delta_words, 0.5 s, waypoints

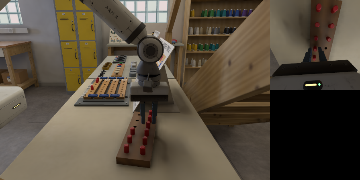R 41 294 516, 0 100 0, -100 0 2, 22. Camera 348, 0 35 94, 100 1 0

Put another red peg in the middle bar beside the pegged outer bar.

R down 16 away 1
